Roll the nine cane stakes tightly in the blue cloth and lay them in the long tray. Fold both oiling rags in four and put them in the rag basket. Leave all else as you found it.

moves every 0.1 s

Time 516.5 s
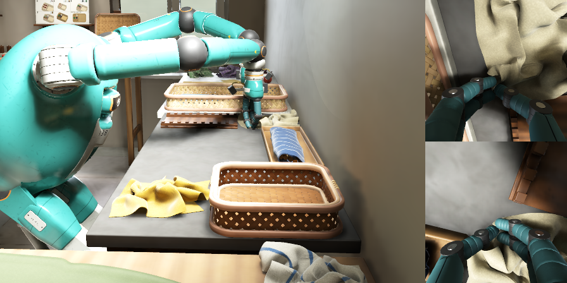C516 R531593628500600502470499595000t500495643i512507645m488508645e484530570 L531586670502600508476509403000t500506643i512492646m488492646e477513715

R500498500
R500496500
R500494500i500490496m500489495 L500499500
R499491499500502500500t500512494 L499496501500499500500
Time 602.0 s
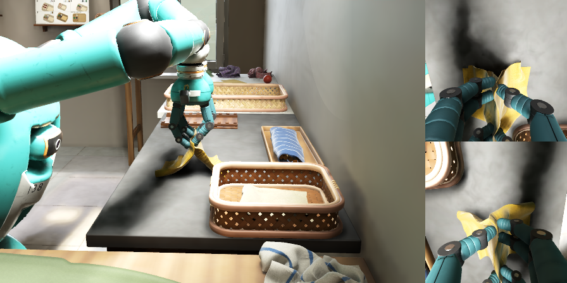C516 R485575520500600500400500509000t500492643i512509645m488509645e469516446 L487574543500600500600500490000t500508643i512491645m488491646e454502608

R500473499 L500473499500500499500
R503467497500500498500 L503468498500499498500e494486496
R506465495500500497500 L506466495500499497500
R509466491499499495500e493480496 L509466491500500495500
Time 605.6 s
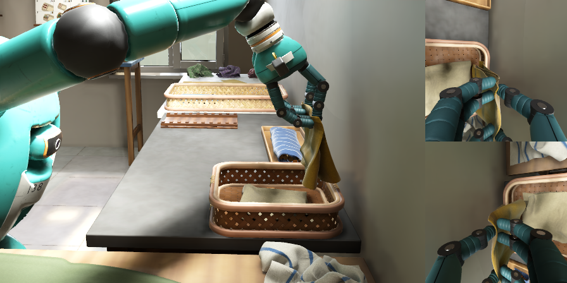C516 R541548459553585498415553505000t500491643i512509645m488508645e458510408 L543547482553585497585447495000t500508644i512492645m488491645e468501544

R514515491499500497500 L513516492500500496500
R513518492499500497500 L512518492500500497500
R510519494500500497500 L510519494500500498500
R506519495e499506495 L506519496500500498500
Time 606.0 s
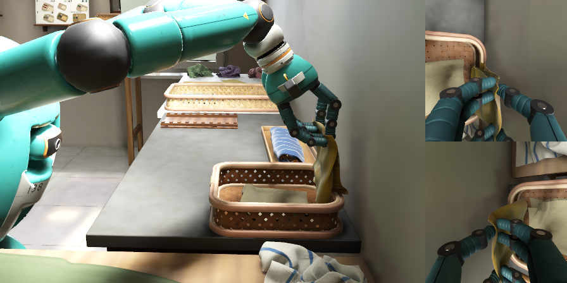C516 R547556456556583497417556504000t500491643i512509645m488508645e459514407 L548555479556583497583444495000t500508644i512492645m488491645e469507539

R501518496500500499500 L501518497
R496515499 L496515499
R492513500500501501500 L492512501500500501500
R488510502500501502500 L488510503500500502500
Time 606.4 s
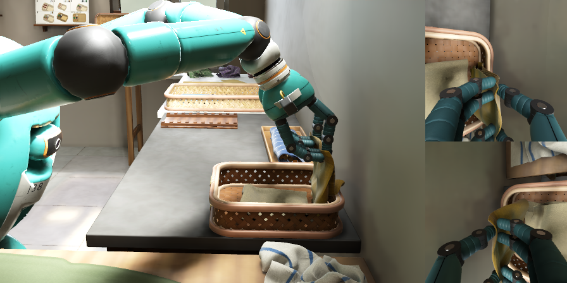C516 R545562455556583497417556505000t500491643i512509645m488508645e458516405 L546561478556583497582444495000t500508644i512492645m488491645e470508540

R484509503500500502500 L484508503500500503500
R482507503500500503500 L482506504500500503500
R481507504500500504500 L481507504500500503500
R481508504500500504500 L481508504500500504500
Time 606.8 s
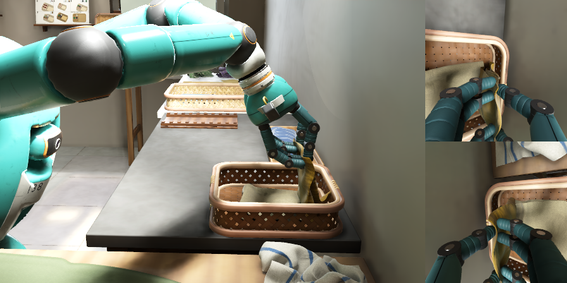C516 R537565457552585497415553505000t500491643i512509645m488508645e457517403 L539564480553585497585447495000t500508644i512492645m488491645e471506545

R482509503500500504500 L481508504500500504500
R482510503501500504500 L482509503500500504500
R483511503501500504500 L483511503500500505500
R484511502500500505500 L484512502500500505500
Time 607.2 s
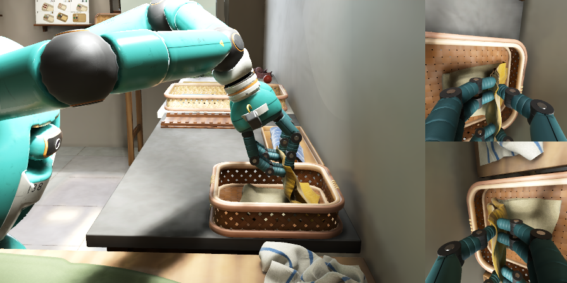C516 R529570459548588498412548505000t500491643i512509645m488508645e456518401 L530569482548588497588452495000t500508644i512492645m488491645e471505549

R486511502500500505500e499499499 L485511502500500505500
R489509501500500504500 L489509502500500504500
R492506501 L493506501
R497503500500500501500 L496503500501500501500
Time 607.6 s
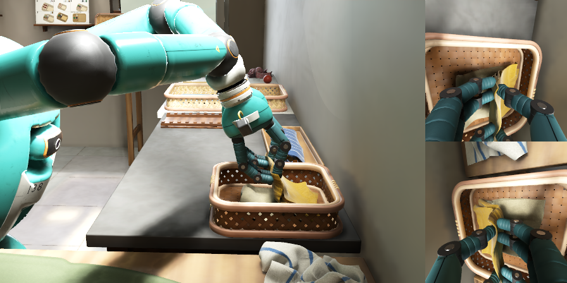C516 R524574459543590498410543505000t500491643i512509645m488508645e455518400 L525573482543590497590457495000t500508644i512492645m488491645e471506551

hold
R500500500m500491496
hold
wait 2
R498503500500500502500 L498503500500500502500
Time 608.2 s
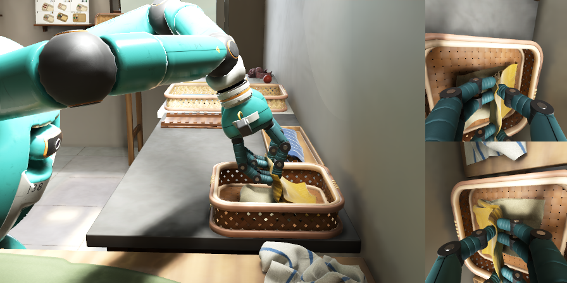C516 R524574459542591498409542505000t500491643i512509645m488508645e455518400 L525573482542591498590458495000t500508644i512492645m488491645e471506550

R494506500500500503500 L494506500500500504500
R490510500500500505500 L490510500500500506500e500501500
R488513500501500507500 L488513500500500507500
R489513500501500507500 L489513500500500506500
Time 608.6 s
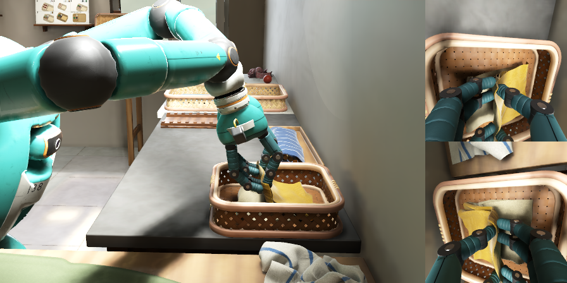C516 R519579459534594499406534505000t500491643i512509645m488508645e456519400 L520578482534594498594466495000t500508644i512492645m488491646e472507550

R492512499500500506500 L491512500500500506500
R494511500500500505500 L494511500500500505500
R496510500500500504500 L496510500500500504500
R497508500500500503500 L497508500500500503500
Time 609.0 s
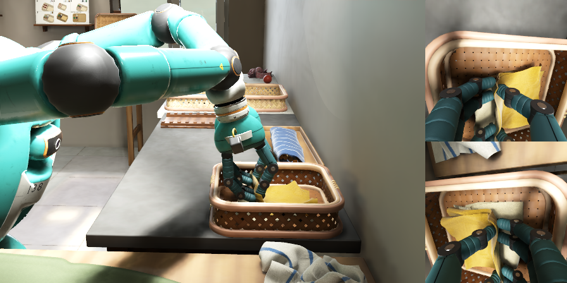C516 R517583459528596499404528505000t500491643i512509645m488508645e456521400 L518582482528596498596472495000t500508644i512491645m488491646e473510550

R498505500500500503500 L498505500500500502500
R499502499
hold
R500500500
hold
Li500509497
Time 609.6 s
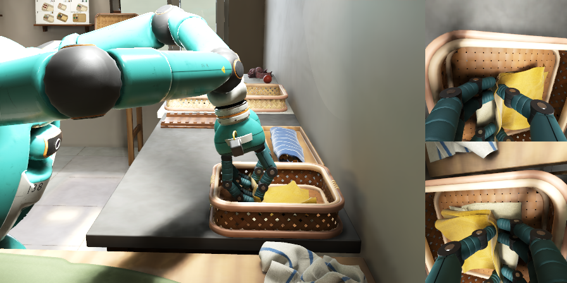C516 R516584459525597499403526505000t500491643i512509645m488508645e457522400 L517583482526596498596474495000t500508644i512491645m488491646e473511550

L500500500500500501500
R500500500500500501500 L501500500500500502500t500489495i500508497m500510496
R501500500500500503500t500508497i500493498m500494498 L501500500501500503500t500492496i500506498m500507497
R501499500500500504500t500499500i500501500m500502500 L501500500501500503500t500501500i500499500m500499500
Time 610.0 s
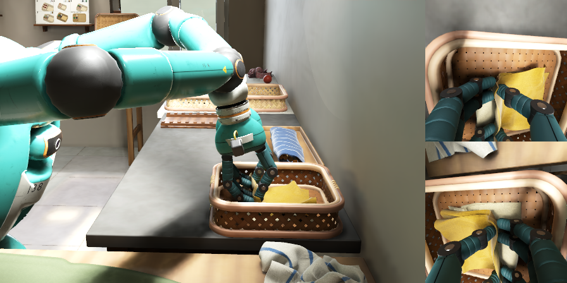C516 R516584459524597499403524505000t500491643i512509645m488508645e457522401 L517583482524597499597476494000t500508644i512492645m488491646e473512549

R501499500501500503500t500493502i500505501m500507502 L501500500500500503500t500507502i500494502m500495501
R501499500501500503500t500491502i500507501m500508502 L501500500500500504500t500509502i500493502m500493501
R501500500500500504500t500490502i500508501m500509501 L501500500500500504500t500510502i500491501m500492501
R501500500500500504500t500495501m500505501 L501500500500500503500t500505500i500495500m500495500
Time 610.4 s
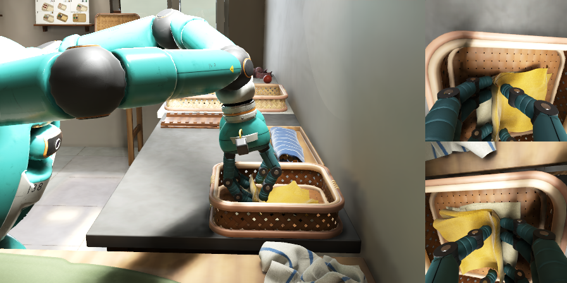C516 R516584459518598499402518506014t500483645i512515646m488515647e458522402 L518583482518598499598482494014t500516646i512485647m488485647e474514548

R501500500500500503500t500495500i500505500m500505500 L501499500500500503500t500505500i500494500m500495500
R501500500500500503500i500504500m500504500 L501499500500500504500
R501498500500500504500t500496500i500504500m500504500 L501498500500500504500t500504500i500496500m500495500
R500495500500500504500 L500496500500500504500m500497500
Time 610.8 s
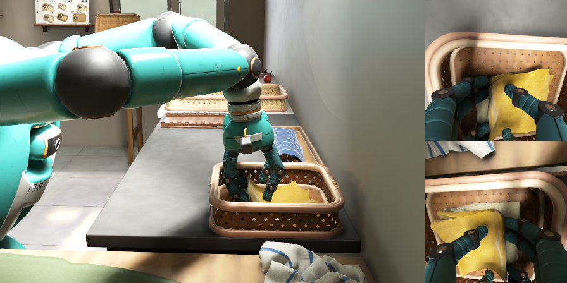C516 R517584459513599500401513506024t500479645i512520647m488520647e459522404 L518583482513599499599487494024t500521646i512480647m488480647e474515547

R500491500500500504500m500502500 L500492500500500504500
R499488500500500504500t500499500i500501500 L499488500500500504500t500502500i500499500m500499500
R498484499t500499500i500501500e499491502 L498484501t500501500i500499500m500499500
R497480499500500502500t500498500i500502500m500502500e497487501 L497480502501500501500t500502500i500498500m500498500
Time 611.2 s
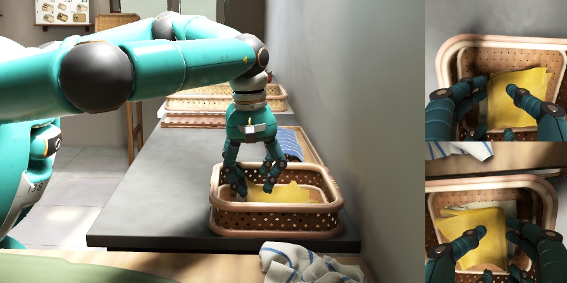C516 R516580459508600500400508506028t500477646i512522647m488522647e460520406 L518579482508600499600492494028t500523645i512478647m488478647e473514546

R496477499 L497477502t500501500
R495477498t500498500i500502500m500502500 L496476502t500502500i500498500m500498500
R494476497 L494476504
R493476497i500502500m500502500 L493476505i500498500m500498500
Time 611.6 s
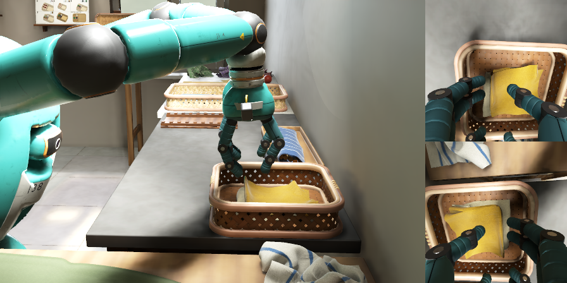C516 R514568458507600500400507506032t500475646i512524647m488524647e458515405 L516567484507600500600493494032t500525645i512476647m488476647e472508547

R493480497t500499500i500501500 L494481505t500501500m500499500
R495487498 L496487503i500499500
R498494499 L498493502
R500498500
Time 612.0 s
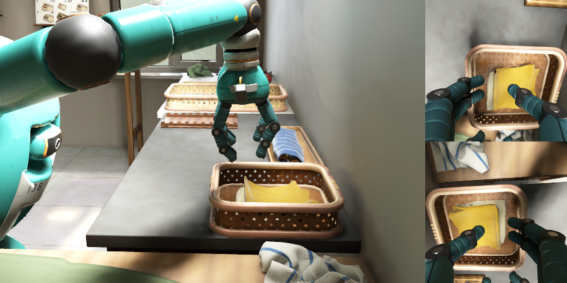C516 R512562457507600499400507505034t500474646i512525647m488525647e457513404 L514561485507600500600493494034t500526646i512475647m488475647e471505549

hold
R500500500
R501501500 L501501499
R505503500500500498500 L505503498500500499500
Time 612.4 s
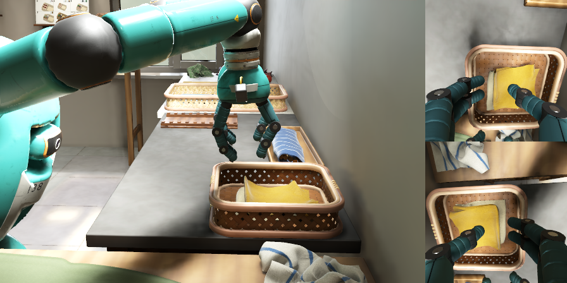C516 R512562457507600499400507506034t500474646i512525647m488525647e457513404 L514561485507600500600493494034t500526646i512475647m488475647e471505549

R509505500500500497500m500499500 L509506497499500497500
R514508499500500495500 L514509495499500495500
R518511499500500494500 L518511493500500494500
R518513500500500493500 L517513492500500493500
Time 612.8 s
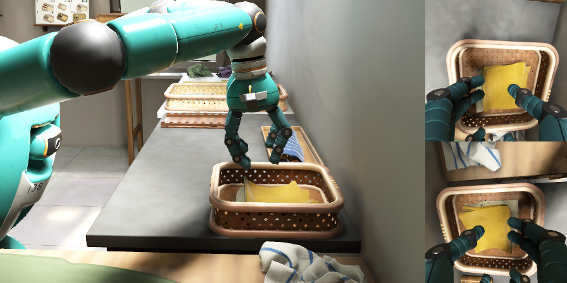C516 R518565457513599499401513505034t500474646i512525647m488525647e458515405 L520564483514599499599486494034t500526646i512475647m488475647e471507546

R516515500500500492500e500502499 L515515493500500492500
R512516500500500492500e498502496 L511516495500500492500
R508517499500500492500e499508494 L508517496499500493500
R503517499499500495500e498509493 L503517497499500495500
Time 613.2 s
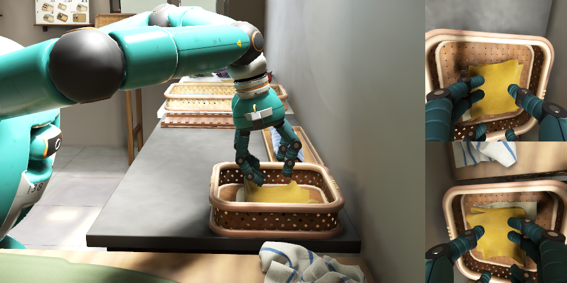C516 R524573457526597499404526505033t500474646i512525647m488524647e458517403 L525572480525597499597475495034t500526646i512475647m488475647e472510544

R499517500500500497500e499507495 L499517499500500497500
R496514500 L495514500
R493512500 L493511500
R491510501 L491510501
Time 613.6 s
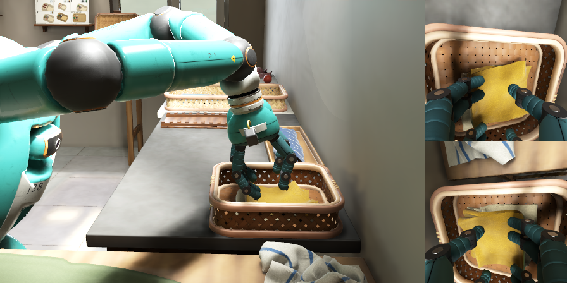C516 R522579457527596499404527505033t500474646i512525647m488524647e457520401 L523578480527596499596473494034t500526646i512475647m488475647e473512546

R490509500 L491509501
R491507500 L491507500
R492506500 L492506500500500500500
R493506501 L493506501
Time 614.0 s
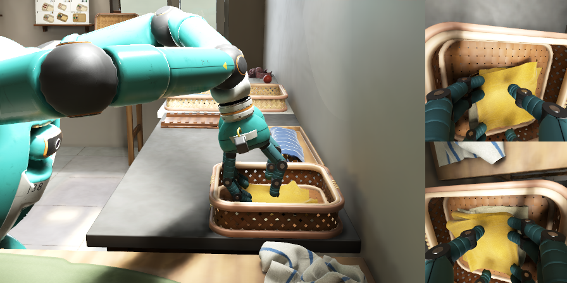C516 R518582457527596499404527505033t500474646i512525647m488524647e456521399 L519582480527596499596473494034t500526646i512475647m488475647e473512547

R495505501 L495504501
R497502500 L497502500
R499499499 L499499499
R500494500 L500494499
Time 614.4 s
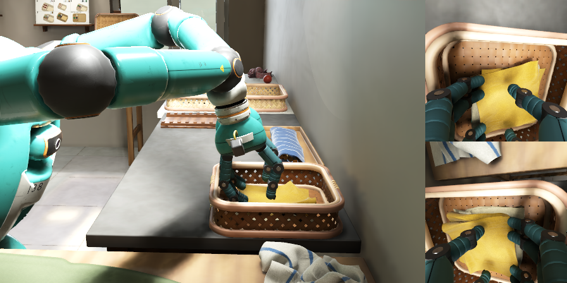C516 R517583457527596499404527505033t500474646i512525647m488524647e455521399 L518582480527596499596473494034t500526646i512475647m488475647e473511548

R501488500 L500489500
R500483500500500502500 L500483501500500502500
R499480500500500504500 L500479500500500504500
R498477501500500506500 L498477501500500506500
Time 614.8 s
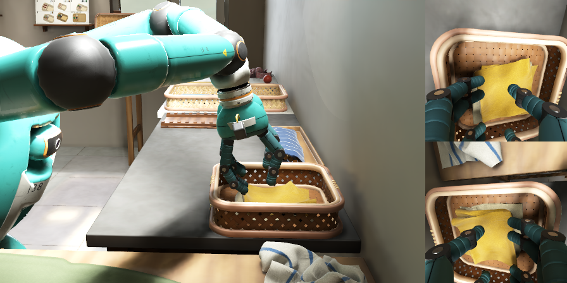C516 R517575457523597499403523505033t500474646i512525647m488524647e455519399 L518574481523597499597477494034t500526646i512475647m488475647e472509548

R496476501500500507500e501486508 L496477502500500507500
R493476501500500508500 L493476505501500508500
R490477501500500508500 L491477507501500508500
R491482500500500507500 L492482506500500507500
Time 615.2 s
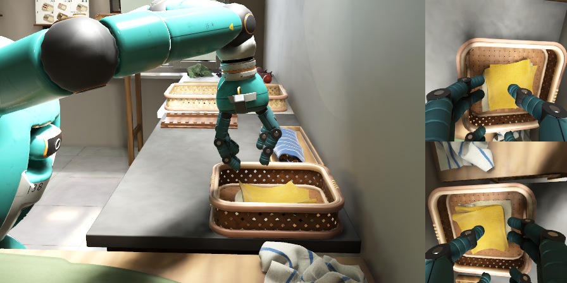C516 R514566458513599500401513505033t500474646i512525647m488524647e456514402 L515565483513599499599487494034t500526646i512475647m488475647e471506548

R494488500500500505500 L494488504500500505500
R497493500 L497494503
R499498500 L499498501
hold
hold
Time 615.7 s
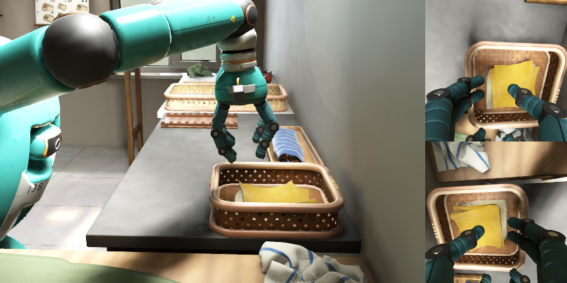C516 R512563458509600500401509505033t500474646i512525647m488524647e456512403 L513562484509600499599491494034t500526646i512475647m488475647e471505548

hold
hold
R498499501i500501500m500501500 L498498502m500499500
R495497501t500497500i500503500m500504500 L496497505t500503500i500497500m500497500
R492494502500500501500 L492494510500500501500e497490512
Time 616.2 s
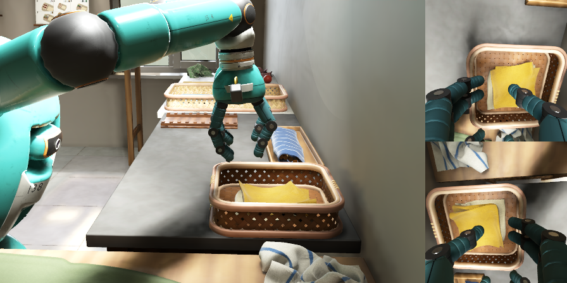C516 R510562458509600500401509505036t500473646i512526647m488526647e456512403 L512561485509600499599491494036t500527646i512474647m488474647e471505550

R489492504t500497500i500503500 L489492514t500504500i500496500m500496500e497488516
R485490505t500495500i500505500m500505500 L486490517t500505500i500495500m500495500
R483488505t500497500i500504500m500503500 L484489519500500501500
R482489506500500501500t500493500i500507500m500507500 L483489521t500506500i500494500m500494500
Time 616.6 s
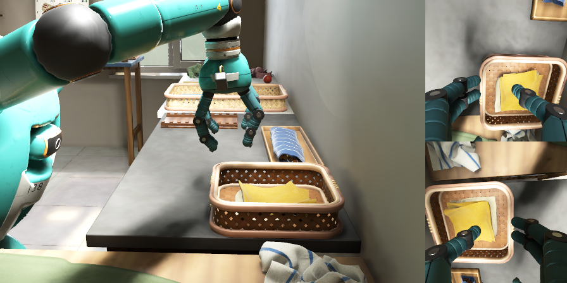C516 R504557460508600500400508505045t500468646i512531647m488531647e454510402 L506556493508600499600492494046t500532646i512469647m488469647e469499559

R483490506t500497500i500503500m500503500 L484490521t500503500i500497500m500497500
R483492506500500501500t500493500i500507500m500507500 L484492520500500501500t500506500i500493500m500493500
R482493507501500502500t500497500i500503500m500503500 L483493519500500502500t500503500i500496500m500496500
R482494507t500493500i500507500m500507500 L483494520t500507500i500493500m500493500
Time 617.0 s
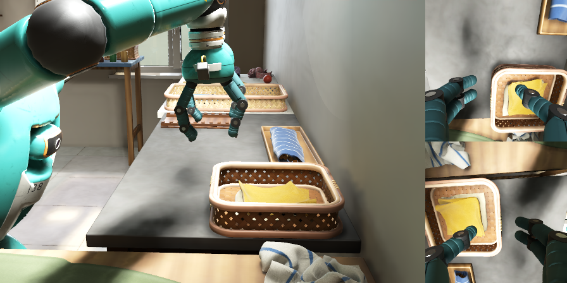C516 R497554463506600500400506505056t500463646i512536647m488536647e453508401 L499553501507600499600493494056t500537646i512464647m488464647e467496570

R482495508t500497500i500503500m500503500e497494500 L483495520501500502500t500504500i500497500m500497500
R482495508500500501500t500493500i500507500m500507500e496492500 L484496520t500507500i500493500m500493500
R482495508500500502500t500497500i500504500m500504500 L484496520t500504500i500496500m500496500
R483496508t500493500i500507500m500507500 L483495519500500502500t500506500i500493500m500493500
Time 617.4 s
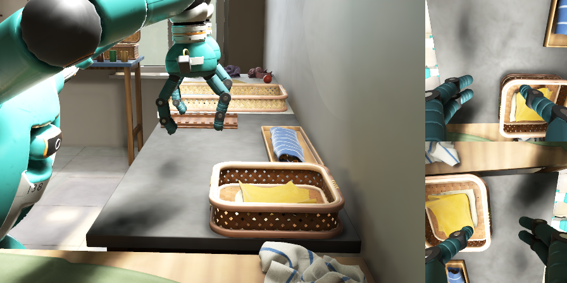C516 R488552467505600500400505506068t500457646i512542647m488542647e451505401 L491551511505600500600495494069t500544646i512457647m488457647e464494580

R483496508500500502500t500496500i500504500m500504500 L483496520i500496500m500496500
R482495508t500493500i500507500m500507500 L484496520t500506500i500494500m500494500
R482495508500500501500t500496500i500504500m500504500 L484496519500500501500t500504500
R482496508500500501500t500494500i500506500m500506500 L483495519500500502500t500506500i500494500m500494500
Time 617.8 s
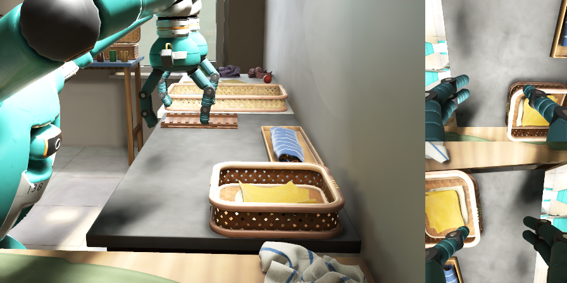C516 R480549470503600500400503506081t500450646i512548647m488548647e451504402 L484549520503600500600497494081t500550646i512452647m488452647e460493590

R482496508500500502500 L483495520t500503500i500496500m500496500
R482495508t500494500i500506500m500506500 L484496520501500502500t500506500i500494500m500494500e487497519
R483495508500500501500t500497500i500503500m500503500e498492503 L484496520t500503500i500497500m500497500
R484496507t500495500i500505500m500505500 L485496518t500506500i500495500m500495500
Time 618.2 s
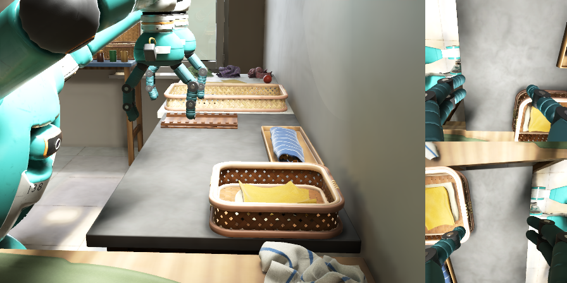C516 R472547474501600500400501506091t500445646i512553647m488553647e450501403 L477547529501600500600499494091t500555646i512446647m488446647e455492598

R487497506500500501500m500503499 L487496515500500501500t500503500i500497500m500497500
R491498504t500496499i500504499m500504499 L492498510t500504500i500496500m500496500
R495498502 L495499506
R497499501t500499500m500502500
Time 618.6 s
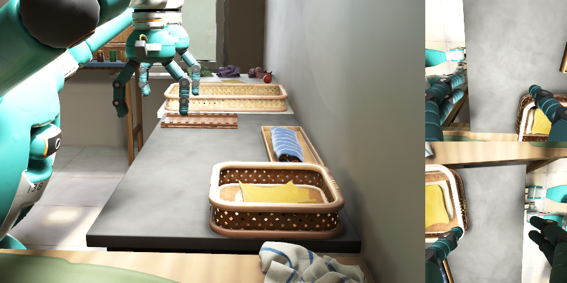C516 R469546475501600500400501506099t500441645i512557646m488557646e450500404 L473547533500600500600500494099t500559646i512443647m488443647e451493603

Ri500501500
hold
hold
hold
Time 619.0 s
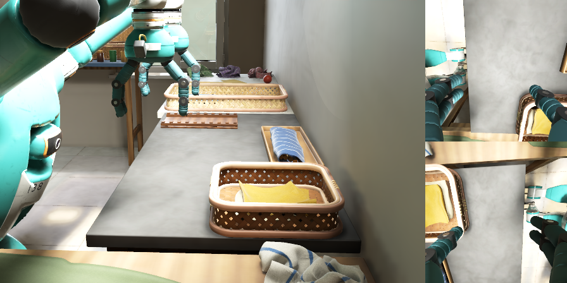C516 R469546475500600500400500506100t500441646i512558646m488558647e450500404 L473547533500600500600500494099t500559646i512442647m488442647e451493604

hold
hold
hold
hold
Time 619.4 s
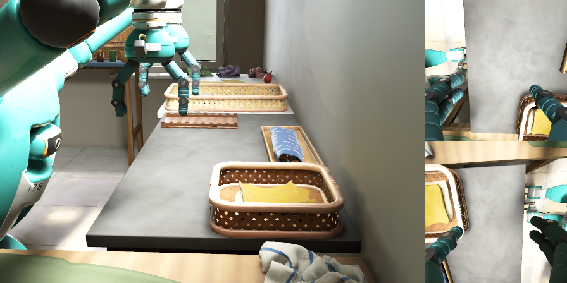C516 R469547475500600500400500506100t500441646i512558646m488558647e450500404 L473547533500600500600500494099t500559646i512442647m488442647e451493603

hold
hold
hold
hold
hold
hold
hold
hold
L500500501
hold
L500500500
done
